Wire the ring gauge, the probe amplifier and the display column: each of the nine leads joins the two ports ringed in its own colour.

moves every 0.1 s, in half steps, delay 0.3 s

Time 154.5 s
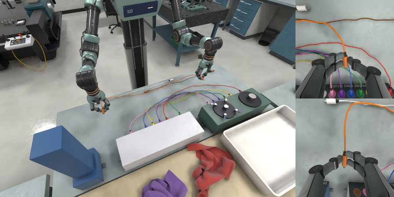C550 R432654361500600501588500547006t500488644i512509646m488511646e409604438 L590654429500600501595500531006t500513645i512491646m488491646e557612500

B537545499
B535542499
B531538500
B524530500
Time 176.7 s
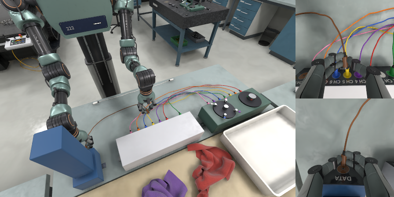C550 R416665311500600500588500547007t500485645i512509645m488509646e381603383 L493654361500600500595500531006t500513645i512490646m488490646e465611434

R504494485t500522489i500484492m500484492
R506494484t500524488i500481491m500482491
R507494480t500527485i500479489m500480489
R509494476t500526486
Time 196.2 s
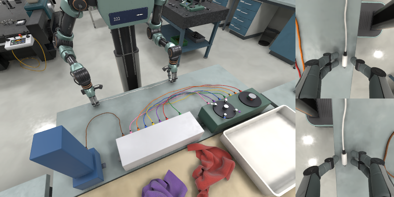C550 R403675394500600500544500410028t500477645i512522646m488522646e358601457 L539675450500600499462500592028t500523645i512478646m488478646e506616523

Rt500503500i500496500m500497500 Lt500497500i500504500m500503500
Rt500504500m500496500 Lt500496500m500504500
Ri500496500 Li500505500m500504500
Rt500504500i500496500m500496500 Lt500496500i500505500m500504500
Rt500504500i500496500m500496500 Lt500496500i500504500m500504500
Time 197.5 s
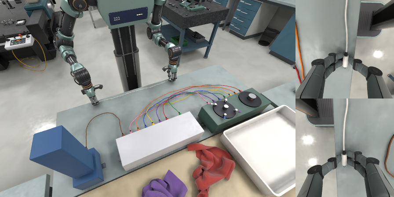C550 R403676394500600500544500410011t500484646i512512647m488512647e358602457 L538676450500600500462500592011t500517646i512489647m488488647e506616522

Rt500527485i500482490m500480490 Lt500471484i500522488m500520489
Rt500528485i500480490m500479490 Lt500473485i500522489
R502500501i500480490
hold
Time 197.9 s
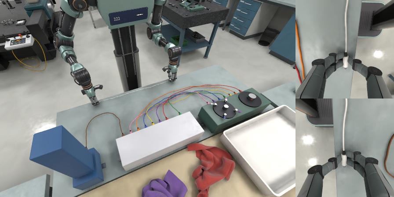C550 R403676394500600500544500410009t500485645i512510646m488511646e358602457 L539676450500600500462500592008t500515645i512491646m488490646e506616522

Rt500526486 Lt500475486
R502496501 L499498502
R507482504 L493482499
R513462506t500523488i500481491m500481491 L488460495t500477488i500520490m500518491
R518438510500492500500t500518492i500486494m500486494 L482436493500508500500t500483492i500516493m500514494
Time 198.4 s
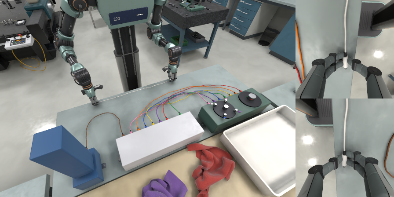C550 R403676394500600500544500410006t500487644i512510646m488510646e359602458 L539676450500600499462500592006t500514644i512491646m488490646e506616522

R525422508500482500500 L482422487500518500500
R546428489500464500500i500485493 L504428461500538500500
R565448466500448500500t500521490i500483492m500484493 L531448435500554500500t500480490i500519491m500516492
R575470451502440501500t500520490i500484492 L552472423501562498500t500481491i500518492
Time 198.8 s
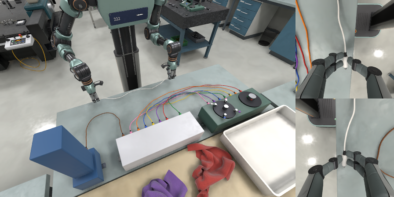C550 R406666395500600500548500412007t500487645i512510646m488510646e356600456 L536666449500600499466500594006t500514644i512491646m488490646e501616520

R579486444502436501500t500518491i500485493m500486494 L560488420500566500500t500482492i500516492m500514493
R575494445500434500500t500521489i500483491m500483492 L556496424502568501500
R571494447499432502500t500519490i500484492m500484493 L553494427500570500500
R565494450499434502500t500518491i500485493m500485494 L548494431498568499500
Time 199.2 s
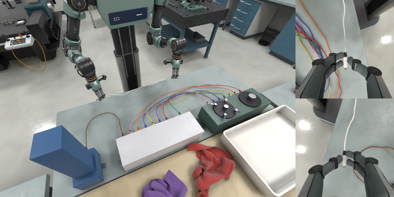C550 R420657388500600500577500437007t500487645i512510646m488510646e371611452 L542657435500600500506500600006t500514644i512491646m488490646e507619505

R565494450500436500500 L548494431498566499500
R567494449500436500500 L551494430498566499500
R572494446498434499500 L555492426497568500500
R577494442498436499500 L560492420500568500500
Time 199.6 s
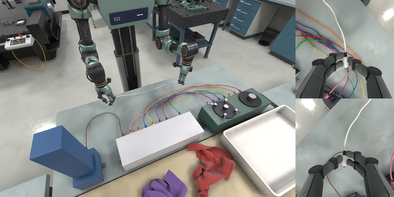C550 R436656376500600500598500481007t500487645i512510646m488510646e399619445 L554656418500600500554500584007t500514645i512491646m488491646e522620490

R581494438497440500500 L561494413500562500500t500481491i500517492m500515493
R584494435497454500500 L560498410498546499500
R584494435500472500500t500519490i500484492m500484492 L558506413498530499500t500478489i500519490m500517491
R572494443500486500500t500522489i500482491m500482491 L540530434498514499500t500475487i500521489m500519490
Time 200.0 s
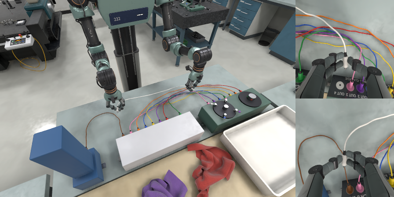C550 R450655365500600500597500523007t500487645i512510646m488510646e419618435 L565655404499600500585500553007t500514645i512491646m488491646e534615474

R557492454t500524487i500480490m500480490 L519550459t500474486i500522488m500520489
R540494471t500526486i500479489m500479489 L504548480
R525494482t500523487i500481490m500481490 L499532492
R511496493t500517492i500485493m500486493 L498514499
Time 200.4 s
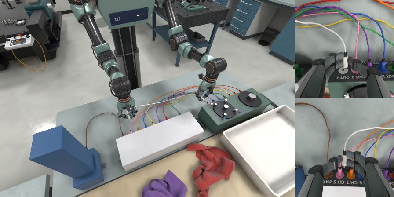C550 R469654350499600501589500546006t500487645i512510646m488510646e435610422 L578660384499600501595500530006t500514644i512491646m488491646e543604457

R503498500 Lt500480490i500518491m500516492
Lt500483492i500516493m500514494
hold
Lm500514493
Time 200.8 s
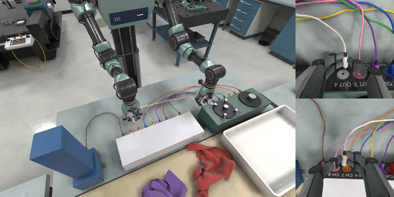C550 R475654346499600500589500546007t500487645i512510646m488510646e439606417 L579666382500600500595500530006t500514644i512491646m488491646e544601454

hold
L497498503
R496498502 L496496505
hold
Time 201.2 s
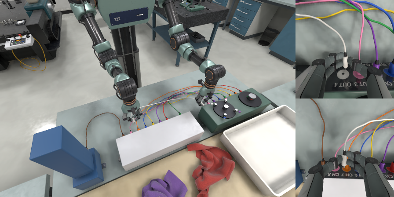C550 R475654346500600500589500546007t500487645i512510646m488510646e439606417 L579666382500600500595500530006t500514644i512491646m488490646e544601454

hold
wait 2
L495498493
L493496484502502501500
L496494483
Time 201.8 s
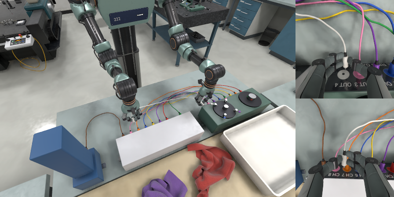C550 R474654346500600500589500546007t500487645i512510646m488510646e439606417 L579666382500600500595500530006t500514644i512491646m488491646e544601454

L500496487
L502498491
L502496494
L502496494
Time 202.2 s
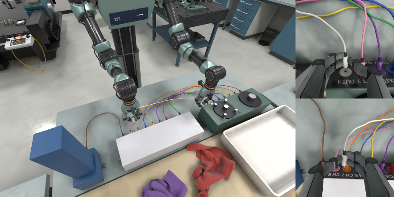C550 R474654346500600500589500546007t500487645i512510646m488510646e439606417 L578665380499600501596500530006t500514644i512491646m488491646e544599451

L503496490
L503496487498500499500t500481491i500518491m500515492
R499498502 L506494484t500479490i500520490m500517492
L507494482t500476488i500522488m500519490
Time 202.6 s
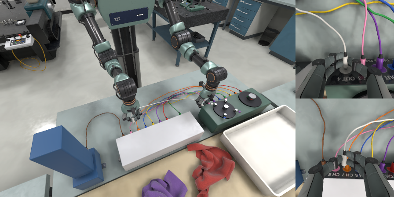C550 R474654346500600500589500546007t500487645i512510646m488510646e439606417 L579666378499600501596500530006t500514644i512491646m488491646e545596449

L507494480t500475487i500523488m500520490
L507494480
L509492476t500474485i500522489
L509494476
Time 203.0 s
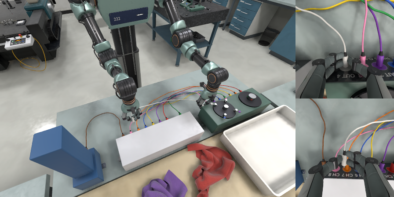C550 R474654347500600500589500546007t500487645i512510646m488510646e439606417 L579666376499600501596500530006t500514644i512491646m488491646e546593446

hold
L504496485
L501496496
L499498502
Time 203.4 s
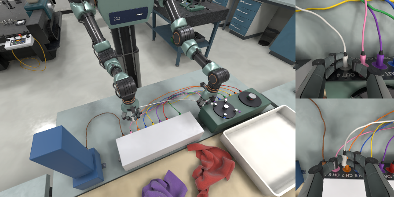C550 R474653347500600500589500546007t500487645i512510646m488510646e439606417 L580665376499600503595500530006t500513644i512490646m488491646e547589443

L496498505
L496498505
hold
hold
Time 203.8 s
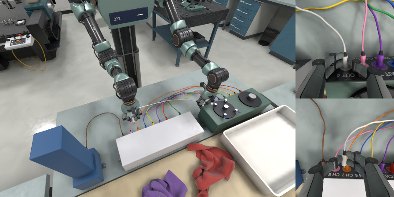C550 R474654346500600500589500546007t500487645i512510646m488510646e439606417 L580666376499600501596500530006t500513644i512490646m488490646e546593446

Lt500477488i500520490m500518491
Lt500482492i500516493m500514494
hold
Lt500491496i500508497m500507497
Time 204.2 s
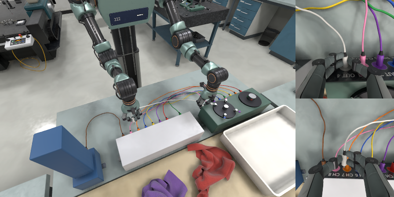C550 R474654346500600500589500546007t500487645i512510646m488510646e439606417 L580665376500600500596500530006t500513644i512491646m488491646e545595447

Lt500499500i500501500m500501500
Lt500501500i500499500m500499500
Lt500502500i500497500m500497500
Lt500503499i500496499m500496499
Lt500507500i500489500m500490500
Lt500508500
Lt500504501
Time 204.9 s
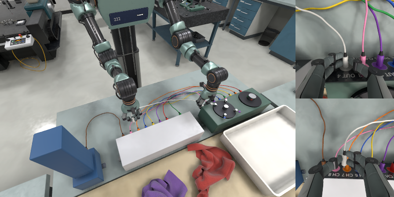C550 R474654346500600500589500546007t500487645i512510646m488510646e439606417 L579666376500600500596500530012t500517645i512488647m488488646e545595447

hold
hold
L496486507500498500500m500499500
R495498503 L494466516500496500500
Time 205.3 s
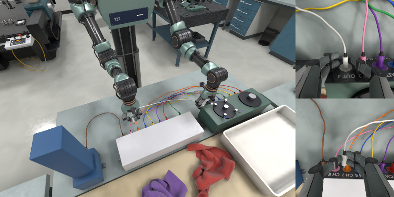C550 R474654346500600500589500546007t500487645i512510646m488510646e439606417 L579666376500600500596500530027t500523645i512479647m488480646e545595447

R492496504 L487454531500488500500
R490496505 L477452552500474500500
R490498505498498499500 L470456569500464500500
R489498507 L460468581500456500500
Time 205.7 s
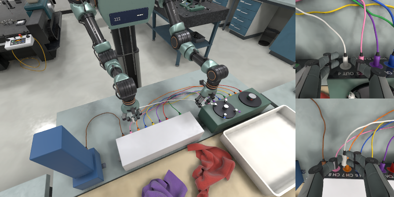C550 R474654346500600500589500546007t500487645i512510646m488510646e439607417 L579661378500600500595500532028t500523645i512478647m488478646e545597449

R489496507498498499500 L452482585501452498500
R492496504 L456494570503462500500
R493498502500498500500 L467500551502476501500
L484500526
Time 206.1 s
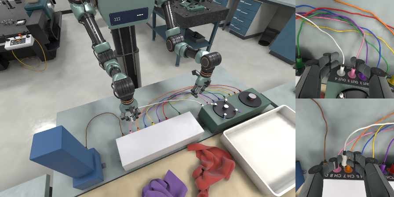C550 R472654347500600499588500547007t500487645i512510646m488510646e437608418 L572654391500600500585500553028t500523645i512478647m488478646e540608463

L494500508502496501500
hold
R499498502 L500498500500500500500
hold
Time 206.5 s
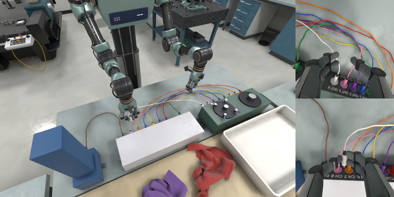C550 R471653347500600499588500548007t500487645i512510646m488510646e437608419 L565653402500600500572500569028t500523645i512478647m488478646e534614473

hold
B500503500
L499498502 B501512499
B502525498
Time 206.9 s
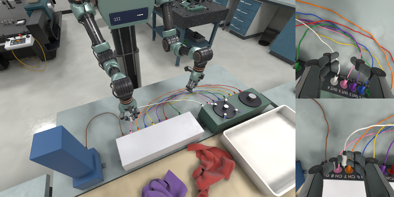C550 R471653347500600499588500548007t500487645i512510646m488510646e437608419 L565653402500600501572500569028t500523645i512478647m488478646e534614472

B502538497
B502549497
B503558497
B504561496
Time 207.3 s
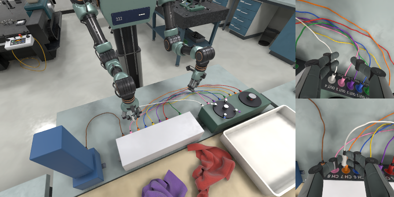C550 R476654349501600499588499548007t500487645i512510646m488510646e441608420 L570653403501600501572499569028t500523645i512478647m488478646e539614474

R499498502 B504562496
B503561496
B503558496
B503551497
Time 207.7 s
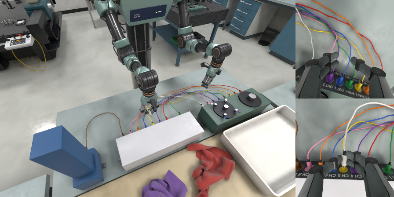C550 R500653359500600499588500547007t500487645i512510646m488510646e463608429 L595653412500600500573500568028t500523645i512478647m488478646e561614481

B503540498
B502528498
B501516499
hold
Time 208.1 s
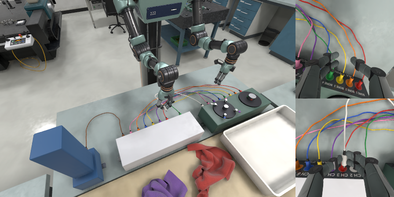C550 R519653365500600499589500546007t500487645i512510646m488510646e485608438 L614653418500600500574500568028t500523645i512478647m488478646e584614489

hold
hold
hold
hold
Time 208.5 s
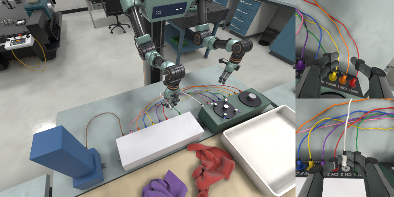C550 R526653368500600499589500546007t500487645i512510646m488510646e493608440 L622653420500600500574500567028t500523645i512478647m488478646e592614491

hold
hold
hold
hold
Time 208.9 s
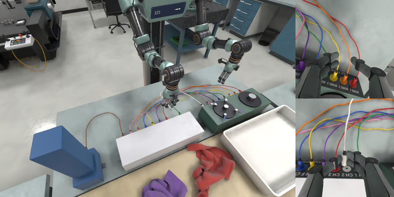C550 R525653368500600499589500546007t500487645i512510646m488510646e493608440 L621653420500600501574500567028t500523645i512478647m488478646e592614491

R506510492
R519524484
R521538478
R515546479500498500500
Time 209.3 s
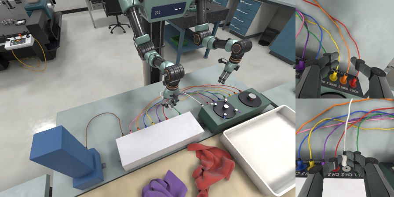C550 R526654368500600499589500546007t500487645i512510646m488510646e493608440 L621653420500600501574500567028t500523645i512478647m488478646e592614491

R507538485t500518491i500483491m500484492
R504528493t500521489i500481490m500482491
R500512497t500520490i500482491m500483492
Rt500517492i500484492m500486493
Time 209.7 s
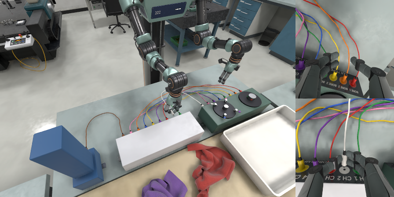C550 R530663363500600500589500546007t500487645i512510646m488510646e495605436 L622653420500600501574500567028t500523645i512478647m488478646e592614491

hold
hold
R503498497
R508498491498502499500
R509498489
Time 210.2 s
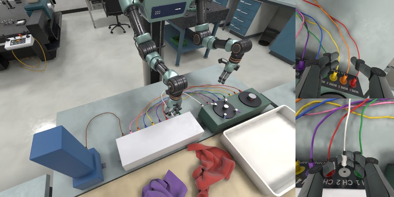C550 R530665362500600499589500546007t500487645i512510646m488510646e495604434 L621653420500600500574500567028t500523645i512478647m488478646e592614491

R505496491
R504496493
R502498491
R502498491
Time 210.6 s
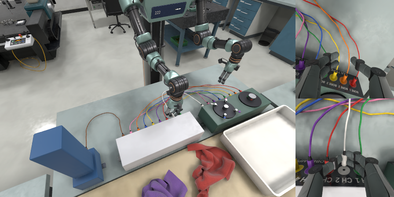C550 R531665360501600499589500546007t500487645i512510646m488510646e495603432 L621653420500600501574500567028t500523645i512478647m488478646e592614491

R503496490
R503496487t500519491i500483492m500485493
R506494484t500521489i500481490m500483492
R507494482t500524487i500479489m500481490
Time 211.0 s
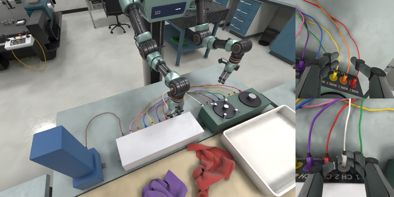C550 R532665358501600499589500546007t500487645i512510646m488510646e496601430 L621653420500600500574500567028t500523645i512478647m488478646e592614491

R508494478498500499500t500525486i500478488m500480490
R508494478
R509492476t500526485i500480490
hold
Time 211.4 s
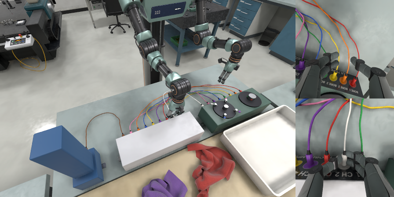C550 R533665357500600500589500546006t500487645i512510646m488510646e497598427 L621653420500600500574500567028t500523645i512478647m488478646e592614491

R508494478
R506494487
R501496496
R499496502
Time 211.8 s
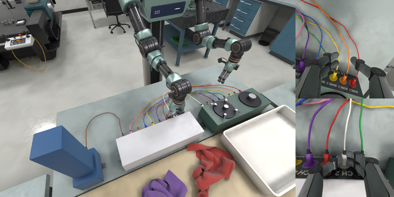C550 R533665356500600501589499546006t500487644i512511646m488510645e497596425 L621653421500600500574500567028t500523645i512478647m488478646e592614491

R498496506
R499496507
hold
Rt500521489i500484492m500484492
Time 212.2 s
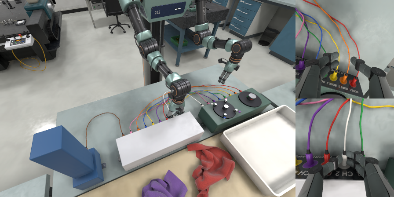C550 R533665356501600500589500546006t500487644i512510646m488510646e497598427 L621653420500600501574500567028t500523645i512478647m488478646e592614491

R499498504t500519490i500485493m500485493
Rt500522488i500483492m500483492
Rt500518491i500486494m500486494 Lt500502500i500498500m500498500
Rt500506497i500495498m500495498
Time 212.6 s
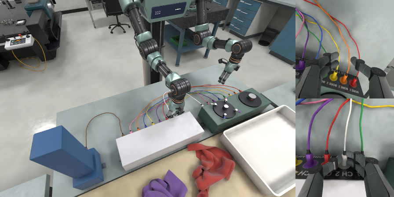C550 R533665357501600499589500546006t500487644i512510646m488510646e496600428 L621653420500600501574500567028t500523645i512478647m488478646e592614491

Rt500499500i500501500m500501500
Rt500498500i500502500m500502500
Rt500498500i500503500m500503500
Rt500497500i500504500m500504500
Rt500490500i500510500m500511500
Rt500492500i500510500
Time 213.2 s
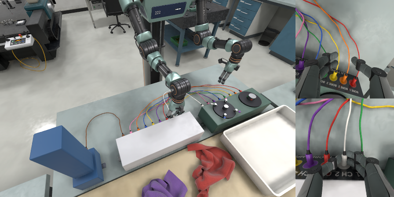C550 R533665357501600499589500546010t500485645i512512646m488512646e496600429 L621653420500600501574500567032t500525646i512476647m488476646e592614491

hold
Rt500498501i500504501
R497494503m500502501
R495478509 L498496509
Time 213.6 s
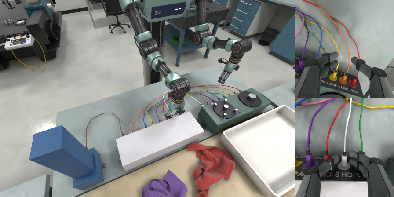C550 R533665357501600499589500546023t500478645i512518646m488518646e496600429 L621653420500600501574500567032t500525646i512476647m488476646e592614491

R492462519 L498492514
R482450543 L499488523
R470448564 L498486530
R449456570496506499500 L497486534495504496500
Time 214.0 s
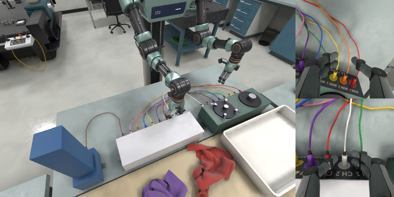C550 R532664357501600499589500546033t500475646i512524647m488524647e496600430 L621653420500600500574500567032t500525646i512476647m488476646e592614492

R430464567493514496500 L496484533491510492500
R414472558488520495500 L494484535488514490500
R404476552484524494500 L494484535486514488500
R405480548483524496500 L496484533485514490500
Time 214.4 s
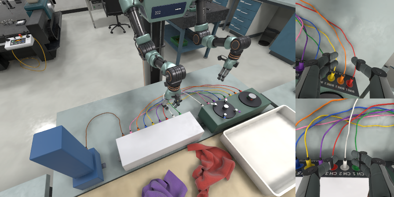C550 R526654368502600497590500544033t500475646i512524647m488524647e493609442 L621651426501600499575500567032t500525646i512476647m488476646e592616497

R414480543487520497500 L497486531486514491500
R431484536491514498500 L499490526490510494500
R451488524493508499500 L500492518494506495500
R474494512497504500500 L499496510497504497500
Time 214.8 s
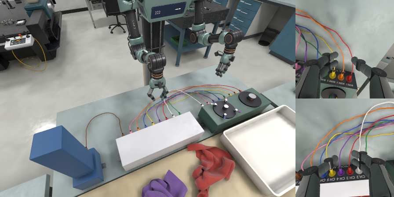C550 R507648379505599486596500529033t500475646i512524647m488524647e477618457 L620647432508599489581500558032t500525646i512476647m488476646e590619508

R490498505500502500500
L500500500
hold
hold
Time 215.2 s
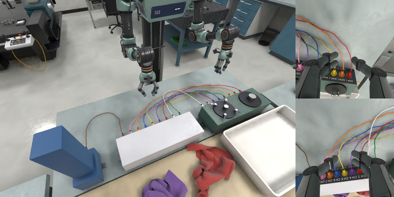C550 R496646385505598480598500522033t500475646i512524647m488524647e463620463 L620646436511598482584500554032t500525646i512476647m488476646e590619516

hold
hold
hold
hold
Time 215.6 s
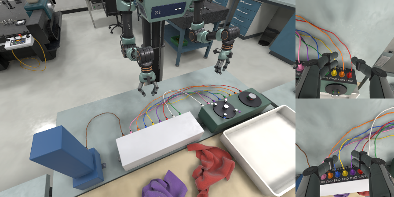C550 R496646385505598480598500522033t500475646i512524647m488524647e462619463 L620646436511598483585500553032t500525646i512476647m488476646e590619516

hold
hold
hold
hold
